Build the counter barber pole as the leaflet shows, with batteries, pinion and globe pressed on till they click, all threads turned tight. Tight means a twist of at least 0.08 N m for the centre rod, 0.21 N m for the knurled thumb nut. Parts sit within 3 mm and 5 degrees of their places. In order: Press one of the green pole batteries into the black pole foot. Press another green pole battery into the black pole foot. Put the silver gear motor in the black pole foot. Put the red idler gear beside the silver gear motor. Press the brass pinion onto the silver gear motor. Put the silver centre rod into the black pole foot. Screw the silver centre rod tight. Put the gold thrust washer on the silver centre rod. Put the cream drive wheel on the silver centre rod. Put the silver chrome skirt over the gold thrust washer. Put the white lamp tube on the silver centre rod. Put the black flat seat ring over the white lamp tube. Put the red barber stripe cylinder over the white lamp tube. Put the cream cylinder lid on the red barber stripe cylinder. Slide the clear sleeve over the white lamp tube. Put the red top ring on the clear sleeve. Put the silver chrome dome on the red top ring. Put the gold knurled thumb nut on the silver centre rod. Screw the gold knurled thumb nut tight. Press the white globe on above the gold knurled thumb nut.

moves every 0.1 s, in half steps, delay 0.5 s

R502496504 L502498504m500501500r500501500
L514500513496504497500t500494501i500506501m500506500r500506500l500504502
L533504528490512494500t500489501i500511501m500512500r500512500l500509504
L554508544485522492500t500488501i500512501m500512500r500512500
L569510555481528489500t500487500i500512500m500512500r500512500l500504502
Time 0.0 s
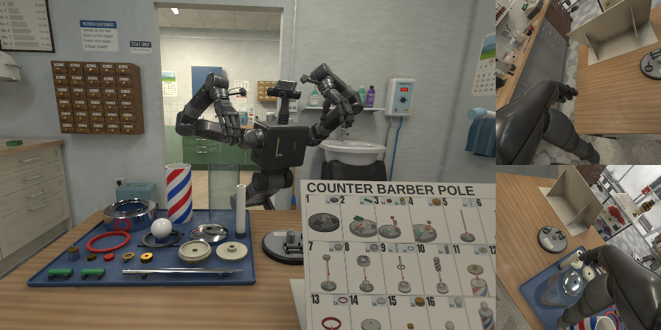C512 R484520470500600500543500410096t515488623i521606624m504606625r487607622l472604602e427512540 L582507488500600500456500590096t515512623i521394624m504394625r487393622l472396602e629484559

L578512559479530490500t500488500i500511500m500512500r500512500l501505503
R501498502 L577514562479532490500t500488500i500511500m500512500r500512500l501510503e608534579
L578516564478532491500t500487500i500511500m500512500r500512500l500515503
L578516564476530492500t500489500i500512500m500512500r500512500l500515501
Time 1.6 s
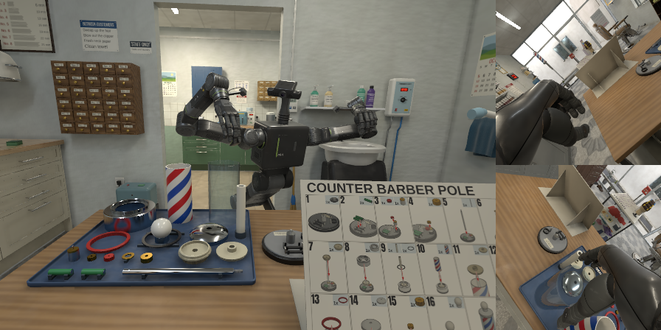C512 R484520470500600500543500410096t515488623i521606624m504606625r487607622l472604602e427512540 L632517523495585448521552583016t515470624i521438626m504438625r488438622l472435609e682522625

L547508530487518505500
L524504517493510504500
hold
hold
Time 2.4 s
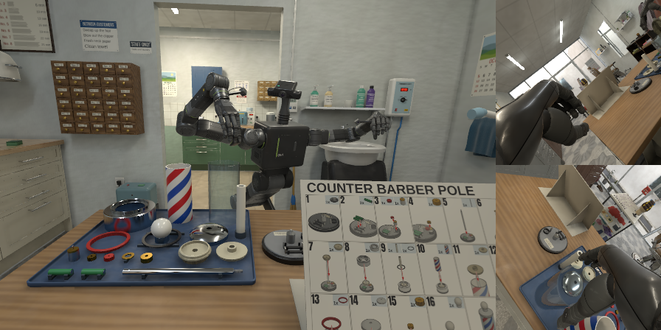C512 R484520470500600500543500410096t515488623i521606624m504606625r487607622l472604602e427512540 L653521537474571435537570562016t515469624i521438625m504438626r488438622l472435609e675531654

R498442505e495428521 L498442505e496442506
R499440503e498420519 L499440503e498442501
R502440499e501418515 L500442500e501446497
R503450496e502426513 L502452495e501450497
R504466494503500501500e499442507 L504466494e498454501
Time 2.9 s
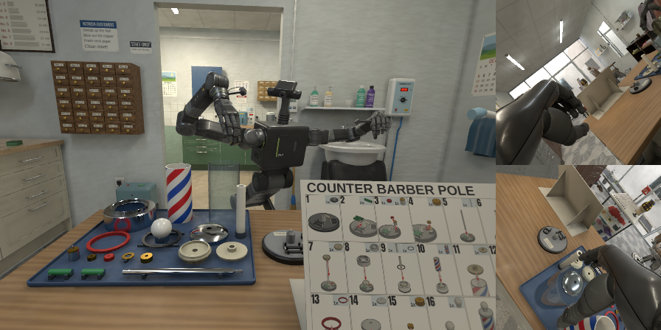C512 R484516470500600500543500410096t515488623i521606624m504606625r487607622l472604602e427508541 L652517537475571435537570561016t515469624i521438625m504438626r488438622l472435609e675528655

Re497466504 L504484494
L503496496501500502500
R501502497
hold
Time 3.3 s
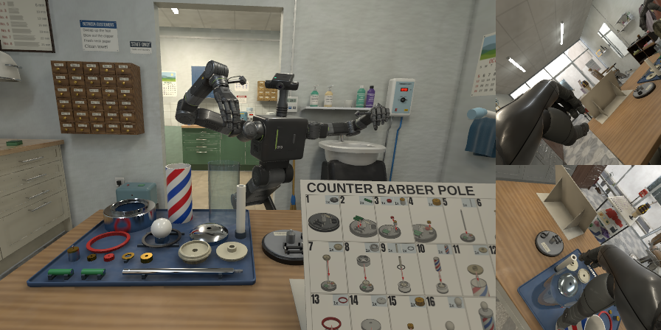C512 R484505471500600499543499410096t515488623i521606624m504606625r487607622l472604602e427493545 L652506538475571435537570561016t515469624i521438625m504438626r488438622l472435609e675517654

R502496499
hold
B501498500
B503491500
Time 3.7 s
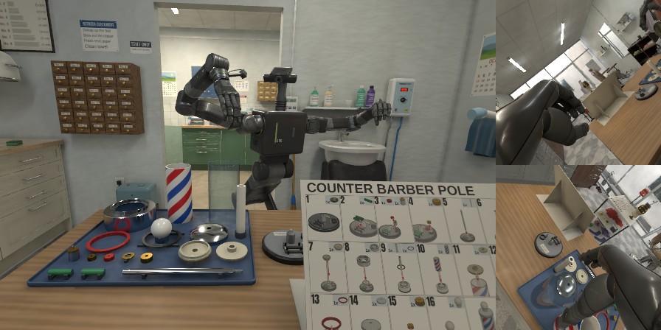C512 R484504470500600500543501410096t515488623i521606624m504606625r487607622l472604602e427488545 L652504537474571435537570562016t515469624i521438625m504438626r488438622l472435609e675513655

B506481501
B509470501
B513459501
B516450501
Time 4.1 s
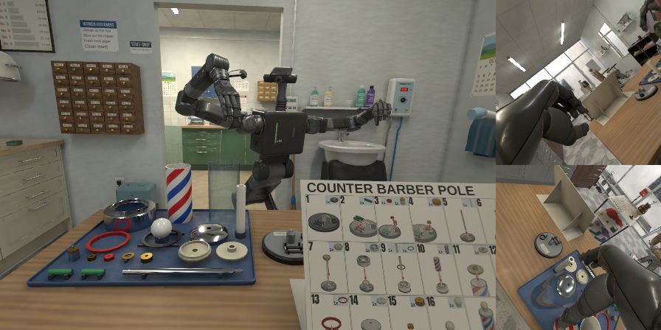C512 R484503470500600500543500410096t515488623i521606624m504606625r487607622l472604602e427488545 L652504537474571435537570562016t515469624i521438625m504438626r488438622l472435609e675513654

B518443502
B519439502
L502500499 B520436502
B521434502
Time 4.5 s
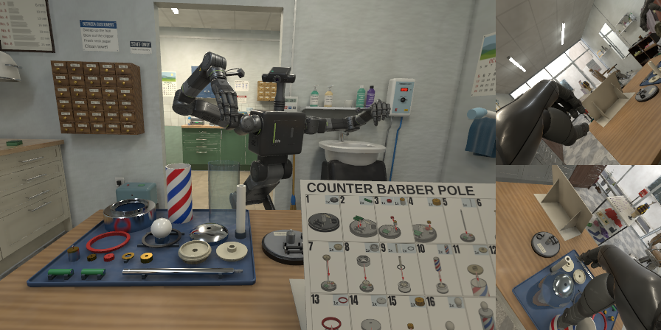C512 R478503465500600500543500410096t515488623i521606624m504606625r487607622l472604602e418489536 L647504532474571435536570562016t515469624i521438625m504438626r488438622l472435609e666513646

B520436502
B519439502
B518444502
B516450502
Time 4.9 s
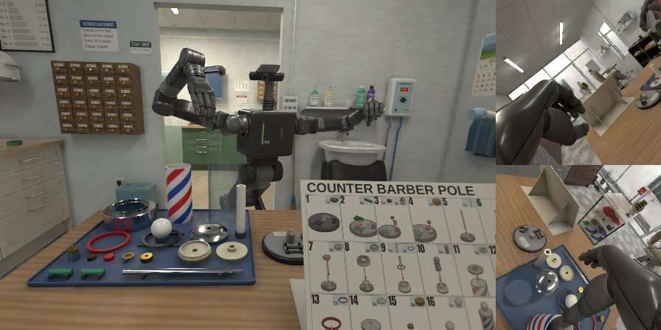C512 R457503444500600500544500410096t515488623i521606624m504606625r487607622l472604602e400488518 L626504512475571435536570562016t515469624i521438625m504438626r488438622l472435609e647513630

B513459501
B510468501
B507478501
B503490501
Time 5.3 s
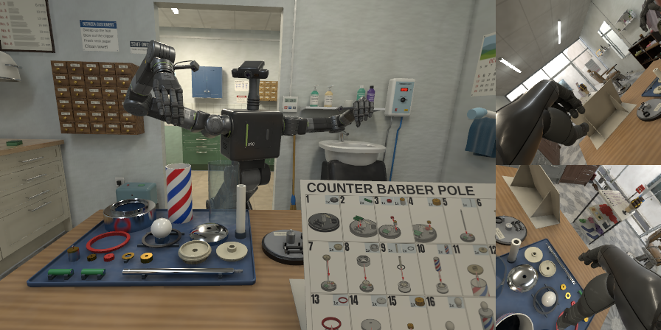C512 R438504425500600500544500410096t515488623i521606624m504606625r487607622l472604602e381488499 L606504494475571435536569562016t515469624i521438625m504438626r488438622l472435609e627513612

hold
hold
hold
hold
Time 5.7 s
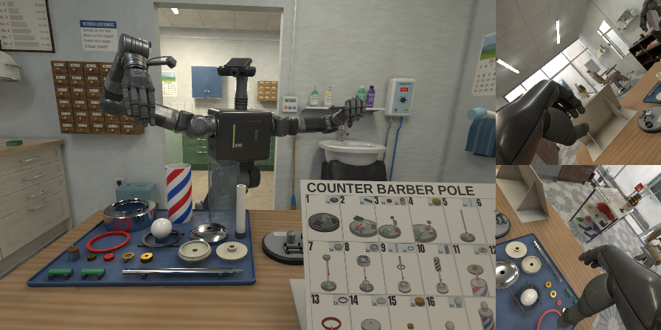C512 R428504414500600501545500411096t515488623i521606624m504606625r487607622l472604602e371488489 L596504484475572435536569562016t515469624i521438625m504438626r488438622l472435609e616513603

hold
hold
hold
hold
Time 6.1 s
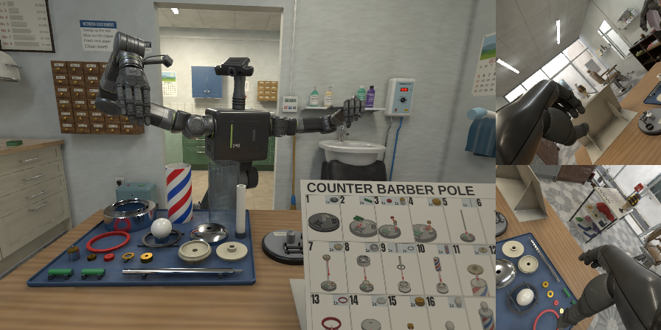C512 R429503415500600500545500411096t515488623i521606624m504606625r487607622l472604602e370488488 L596504485475571434535570562016t515469624i521438625m504438626r488438622l472435609e616513602

R503478501
R502456499
R502432499
R502424499
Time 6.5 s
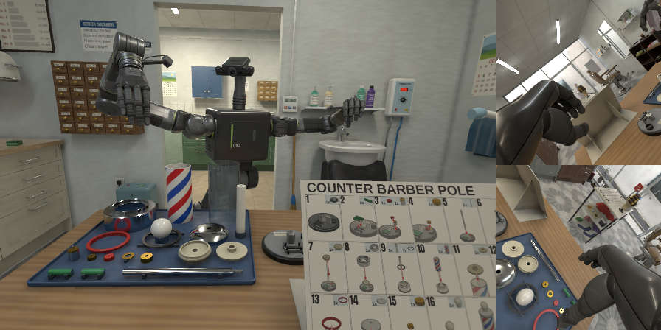C512 R428503414500600500545500411096t515488623i521606624m504606625r487607622l472604602e370488488 L595504484475571434536570562016t515469624i521438625m504438626r488438622l472435609e616513602

R500428500
R500444500
R500468500
hold
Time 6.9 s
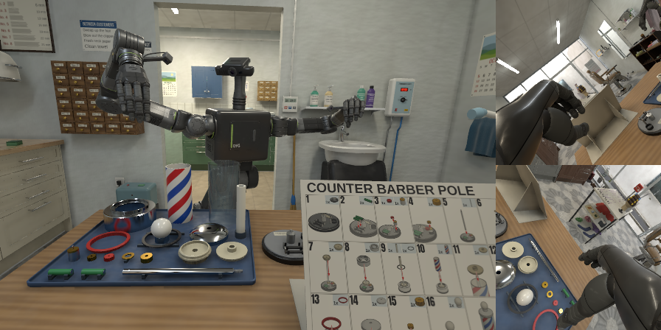C512 R428499414500600500545500411096t515488623i521606624m504606625r487607622l472604602e372483489 L596504484475571434536570562016t515469624i521438625m504438626r488438622l472435609e616513602

hold
hold
hold
hold
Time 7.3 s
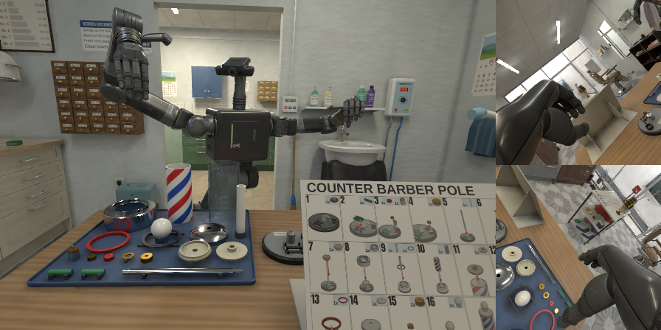C512 R428486414500600500545500411096t515488623i521606624m504606625r487607622l472604602e376475490 L596504484475571434536570562016t515469624i521438625m504438626r488438622l472435609e616513602

R501498497
R498496496497500499500
R495496496496502497500
R493494495493502495500
R492492493490502494500
R490488489486502491500e487514509
R487488489486504489500e486516512
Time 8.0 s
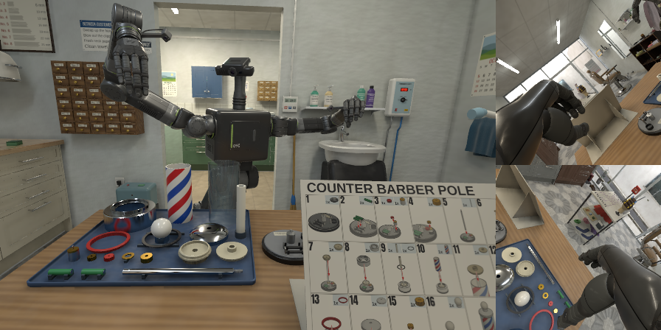C512 R428486414500600500545500411096t515488623i521606624m504606625r487607622l472604602e376475490 L596504484475571434536570562016t515469624i521438625m504438626r488438622l472435609e616513602

R486484487483504489500e483522511
R486484487482504487500e481530507
R486480485479504486500e481532507
R487478484476504483500e480538508
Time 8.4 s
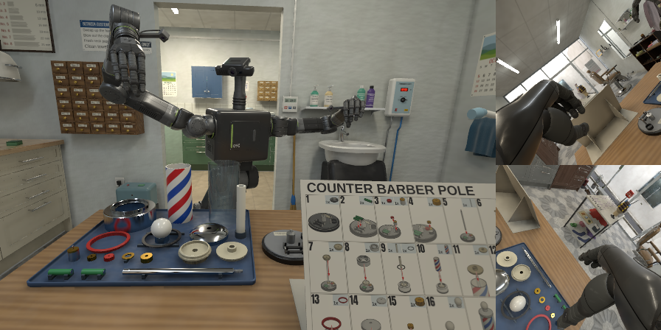C512 R426484412505600492543491410096t515488623i521606624m504606625r487607622l472604602e374477491 L596504484475571434536570562016t515469624i521438625m504438626r488438622l472435609e616513602

R489474483473504482500e480542506
R492468484470502482500e481546503
R496464484469502480500e484546499
R501460484467500479500e487550496
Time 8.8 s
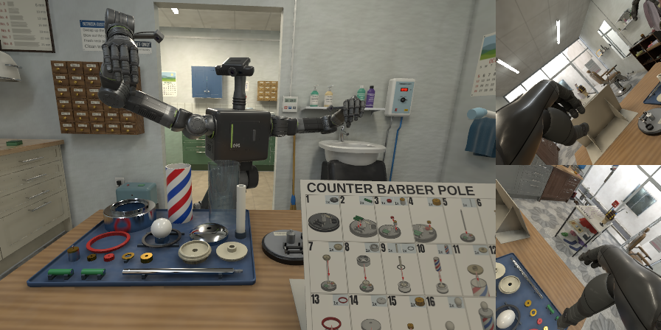C512 R424481410512598482540478411096t515488623i521606624m504606625r487607622l472604602e370482493 L596504484475571434536570562016t515469624i521438625m504438626r488438622l472435609e616513602

R506456486466498477500e490550489
R511450490463496476500e493552486
R518440495460494475500e496554479
R525434501457494477500e501554472
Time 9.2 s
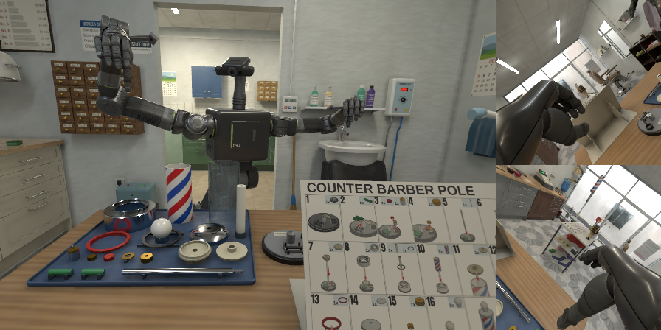C512 R422475406523590463534457416096t515488623i521606624m504606625r487607622l472604602e367491493 L596504484475571434536570562016t515469624i521438625m504438626r488438622l472435609e616513602

R531436500454494481500e506550468
R534448487450500494500e509542466
R534470474448508513500e513532469
R534482469444516527500e512522471
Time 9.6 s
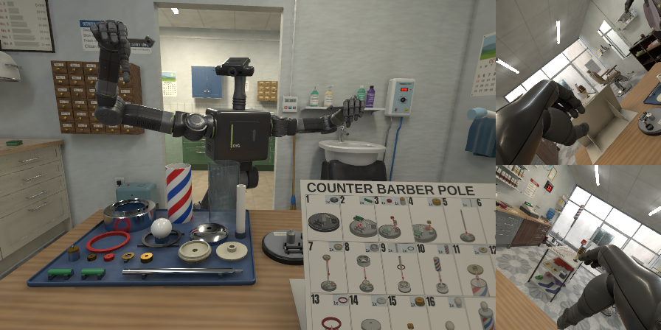C512 R424465404536574444527434430096t515488623i521606624m504606625r487607622l472604602e365500491 L596504484475571434536570562016t515469624i521438625m504438626r488438622l472435609e616513602

R531478473434518538500e509516482
R522460482419520553500e503508492
R514450493404522567500e496496505
R515450508396524578500e496500509 Le500500500
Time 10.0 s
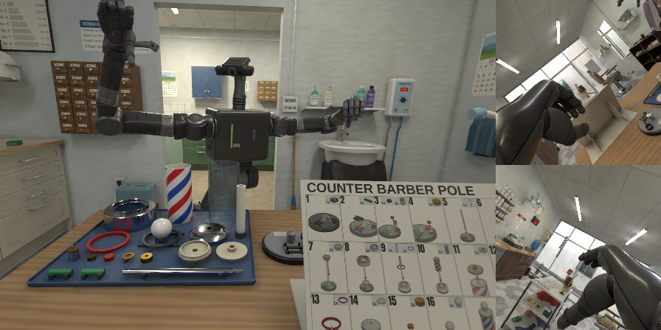C512 R431454400537549421526413458096t515488623i521606624m504606625r487607622l472604602e367508485 L596504484475571434536570562016t515469624i521438625m504438626r488438622l472435609e616513602

R528462524395522581500e493502508
R551478539396516583500e496506502
R577502548403510582500
R603520560409498576500
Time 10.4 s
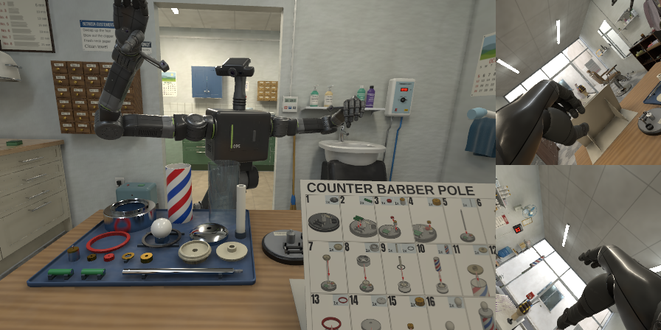C512 R434446396514509401556417501096t515488623i521606624m504606625r487607622l472604602e368510483 L596504484475571434536570562016t515469624i521438625m504438626r488438622l472435609e616513602

R626534570422486567500e519508468
R644548579434476563500e525502458 Le499494503
R648556586439472561500e529494451
R650572596437470566500e535486450 Le500500500
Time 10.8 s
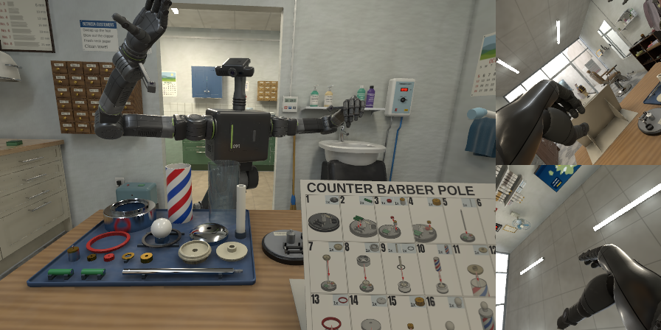C512 R442440403513457410588463530096t515488623i521606624m504606625r487607622l472604602e367511484 L596504484475571434536570562016t515469624i521438625m504438626r488438622l472435609e616514602

R649590597436472573500e537478449 Le500502500
R619596578443478568500e533474458 Le500506500
R599600566444482567500e535468464
R582606555445484569500e533464467
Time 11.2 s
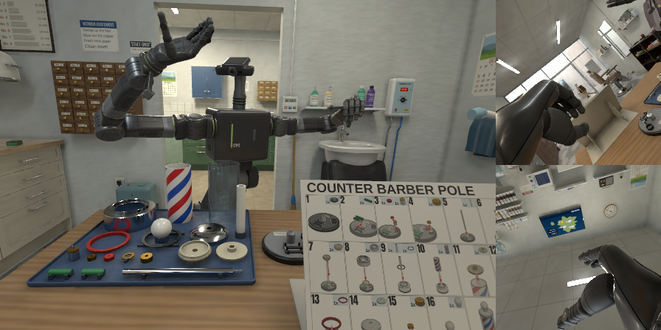C512 R471448420550433444585525546096t515488623i521606624m504606625r487607622l472604602e371512477 L596504484475571435536570562016t515469624i521438625m504438626r488438622l472435609e616513602

R562606538445490569500e531460473
R545604522446494566500e531456477
R530596507445498564500e530456480
R518588495446502561500e528458484
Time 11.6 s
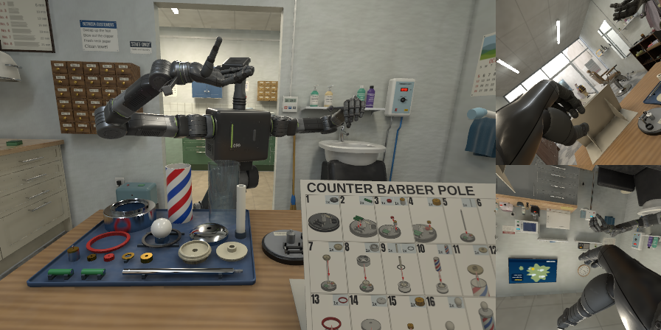C512 R495468437583449478556574537096t515488623i521606624m504606625r487607622l472604602e378507469 L596504484475571434536570562016t515469624i521438625m504438626r488438622l472435609e616513602

R505576484447506559500e528456488
R493562472450510555500e526454493
R484548465451512552500e523452497
R480534461452514547500e521452501
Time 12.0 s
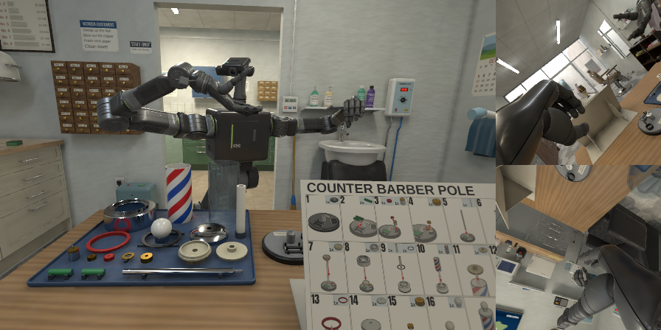C512 R504489441598484493517598506096t515488623i521606624m504606625r487607622l472604602e383500464 L596504484475571434536570562016t515469624i521438625m504438626r488438622l472435609e616513602

R474520459455514543500e519456502
R472510458458514537500e518460504
R472502458461516534500e516464505
R472494463464516530500e514466506
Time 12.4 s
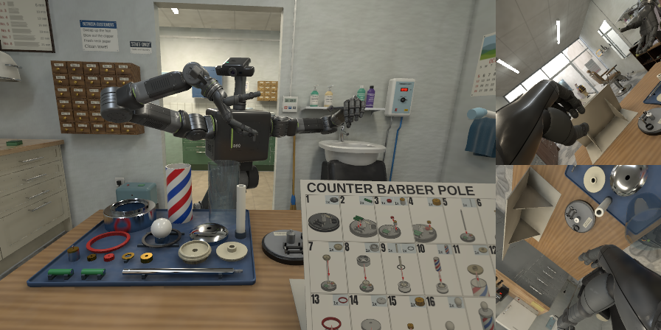C512 R503502435598517487480594474096t515488623i521606624m504606625r487607622l472604602e388492463 L596504484475571434536570562016t515469624i521438625m504438626r488438622l472435609e616513602

R472488467465514527500e513470507
R474484471469512523500e509472509
R476484474473512518500e509474509
R480484479478512514500e508478507
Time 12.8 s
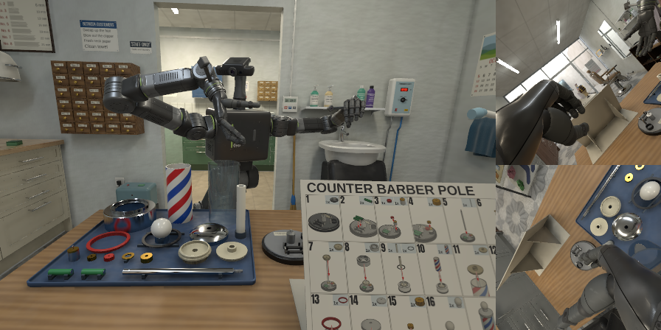C512 R498504428591533474458579455096t515488623i521606624m504606625r487607622l472604602e391484463 L596504484475571434536570562016t515469624i521438625m504438626r488438622l472435609e616513602

R485484483481510512500e507482505
R486488487487506509500e505488504
R491490491489504505500
hold
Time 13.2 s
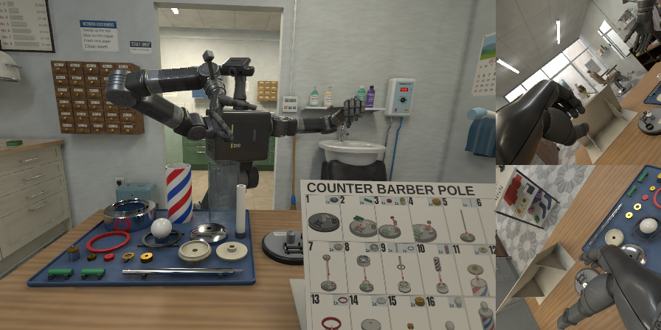C512 R492502422582540459443560444096t515488623i521606624m504606625r487607622l472604602e392479465 L596504484475571434536570562016t515469624i521438625m504438626r488438622l472435609e616513602

hold
hold
R502508474502494499500
R506518445504488495500
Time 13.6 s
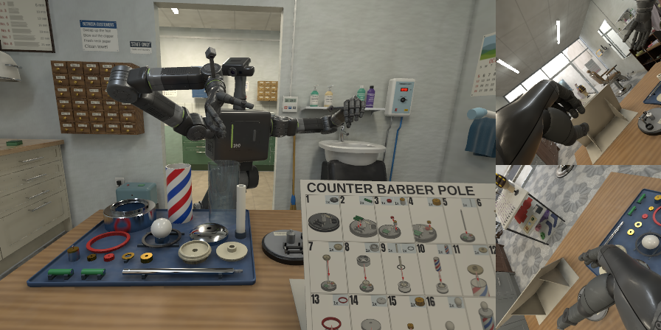C512 R490500419577540450436550441096t515488623i521606624m504606625r487607622l472604602e393476466 L596504484475571434536570562016t515469624i521438625m504438626r488438622l472435609e616513602

R508530410508480494500
R510536393508474494500e497538481
R512540384508472494500e506536477
R514540383510472493500e518528473
R514538383510472493500e529530465
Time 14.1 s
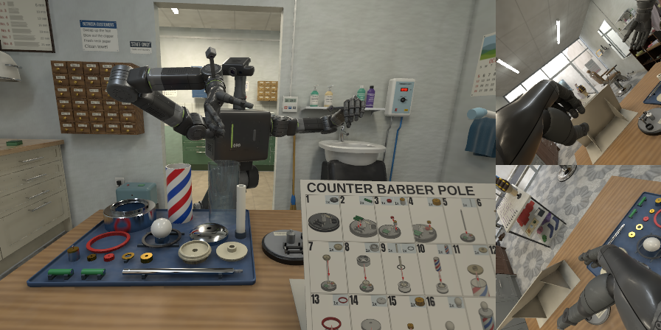C512 R490500417578540452437550440096t515488623i521606624m504606625r487607622l472604602e393478465 L596504485475571434536570562016t515469624i521438625m504438626r488438622l472435609e616513602

R513538381510470493500e542526460
R516538382510470493500
R514538383510472493500
R516534391509476495500
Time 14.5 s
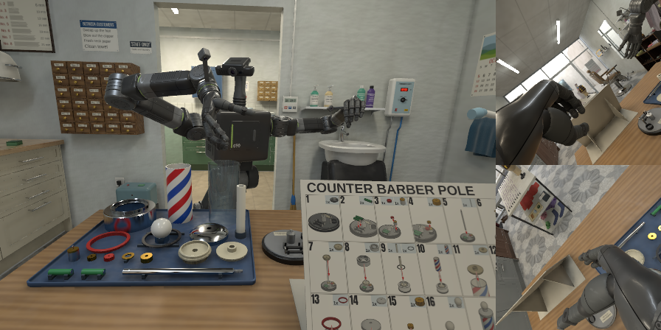C512 R493508395587539470452557434096t515488623i521606624m504606625r487607622l472604602e394485460 L596504484475571434536570562016t515469624i521438625m504438626r488438622l472435609e616513602

R512532401509478495500
R513526412507480496500
R511524425507482496500
R507518449505486497500
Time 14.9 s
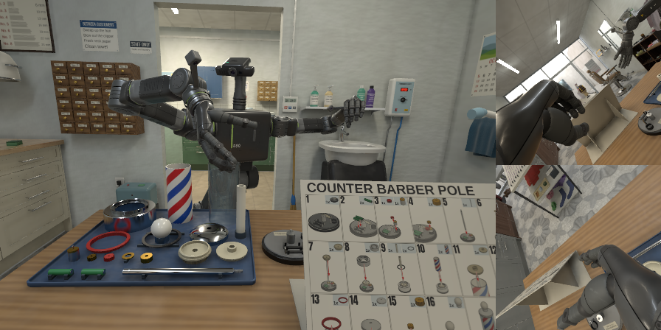C512 R496516374593536490468564430096t515488623i521606624m504606625r487607622l472604602e404491451 L596504484475571434536570562016t515469624i521438625m504438626r488438622l472435609e616513602

R503508476
hold
hold
hold
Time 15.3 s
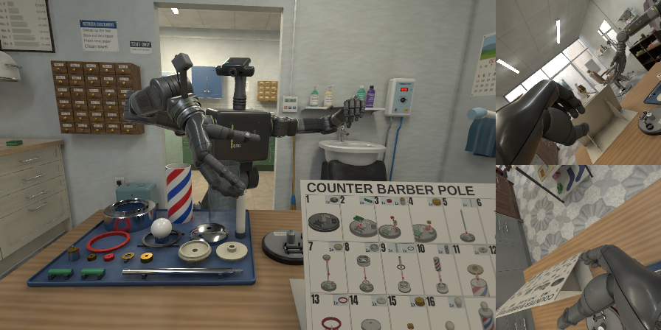C512 R499521357594534505479568430096t515488623i521606624m504606625r487607622l472604602e423499442 L596504484475571434536570562016t515469624i521438625m504438626r488438622l472435609e616513602

hold
hold
hold
hold
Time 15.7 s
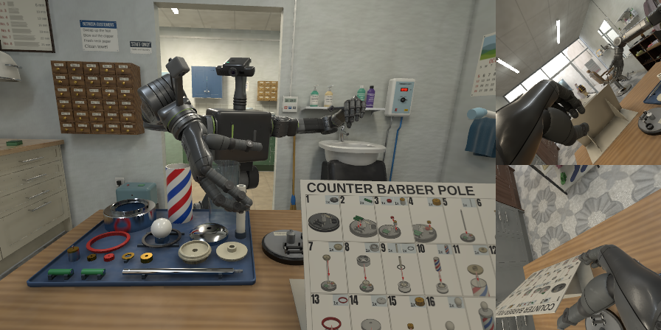C512 R499523354594534509482569430096t515488623i521606624m504606625r487607622l472604602e430501441 L596504484475571434536570562016t515469624i521438625m504438626r488438622l472435609e616513602

R496496502
hold
hold
hold
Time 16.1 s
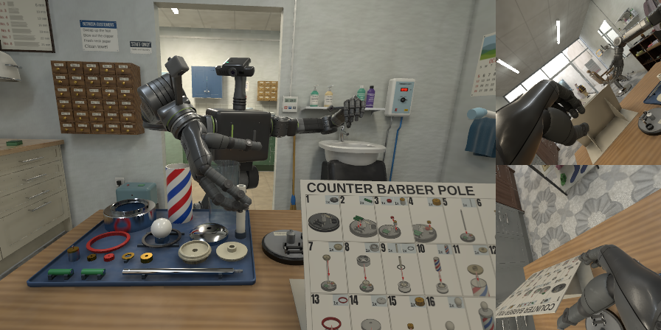C512 R499523353594534509482569430096t515488623i521606624m504606625r487607622l472604602e431501441 L596505484475571435536570562016t515469624i521438625m504438626r488438622l472435609e616513602

hold
Ri499500500m500493500r500499500
Ri497500500m500467494r500480501l501492504
Ri495500500m501444473r501448487l503463506
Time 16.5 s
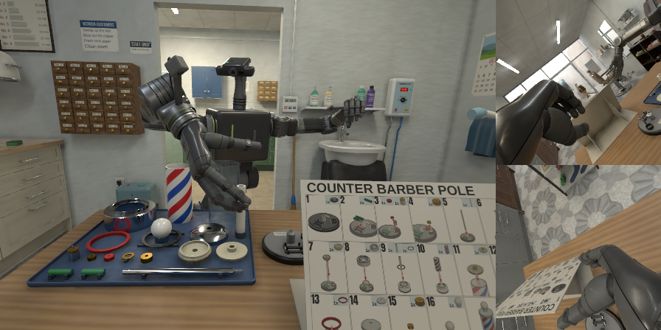C512 R499523353594534509482569430096t515488623i521606624m504606625r487607622l472604602e430501441 L596504484475571434536570562016t515469624i521438625m504438626r488438622l472435609e616513602

Ri495500500m502449457r502437457l507439486
Rm502472460r502458447l506445457
Rm501492478r502485460l504473453
Rm501497492r501498487l501496472
Rm500499495r500500498l500501493
Rm500500496r500501497l501501497
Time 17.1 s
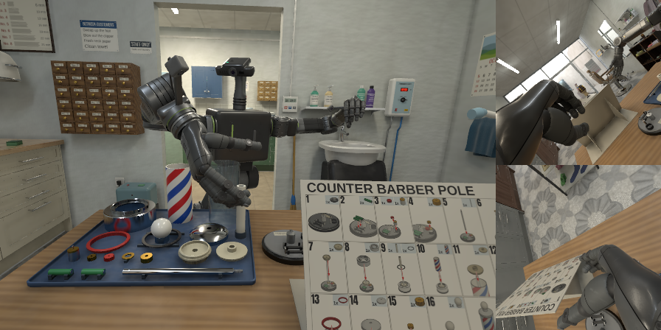C512 R499523353594534509482569430075t515488623i517605624m505552600r488555607l474566607e431501441 L596504484475571434536570562016t515469624i521438625m504438626r488438622l472435609e616513602

Rl500500498
Rr500500498
Ri500498501r500500499
R484504504496496505500t500506502i500488502
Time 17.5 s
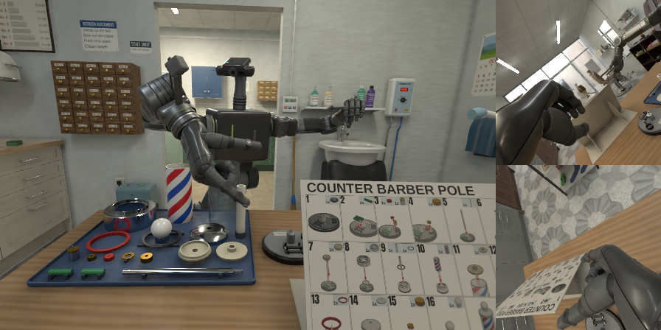C512 R499523353594534509482569430072t515488623i515605624m506543577r490539570l479539562e431501441 L596504484475571434536570562016t515469624i521438625m504438626r488438622l472435609e616513602

R462514508492490511500t500511502i500483502
R432526512487482518500t500511501
R413534515482476525500t500511500i500490500
R401542517480472531500t500509499i500490499
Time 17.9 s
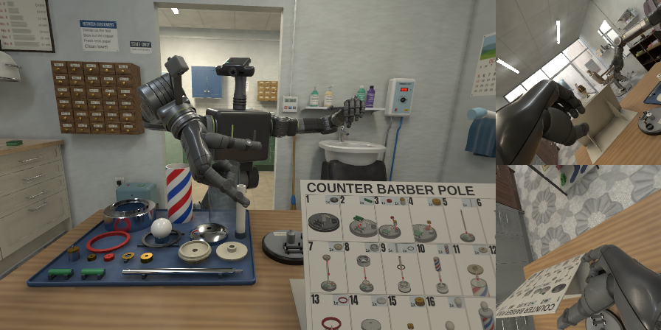C512 R499523353594534509482569430072t515488623i515605624m506544575r490540567l479539560e431501441 L596504484475571434536570562016t515469624i521438625m504438626r488438622l472435609e616513602

R398544521479472533500t500510500i500490500
R396544522478472536500t500511500i500489500
R397542524475474535500t500512500i500488500e429498523
R399542523475476535500t500510500i500488500
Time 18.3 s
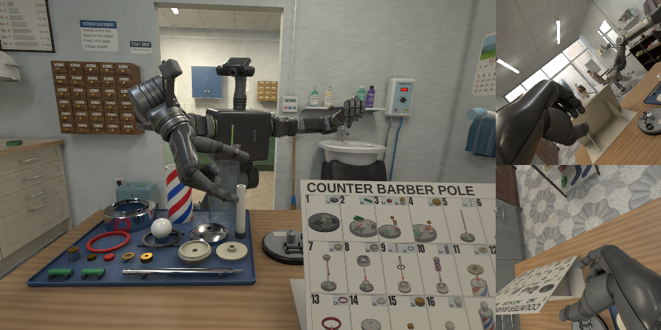C512 R486529356587547516482560422048t515502625i515586626m506544575r490540566l479539560e423502442 L596504484475571434536570562016t515469624i521438625m504438626r488438622l472435609e616513602

R397546524476478537500t500509500i500494500
R400544524478480536500t500509500i500496500
R400544524476480537500t500500499i500497500
R400544524475482535500t501510497i502486496m500500498r500500498l500501499
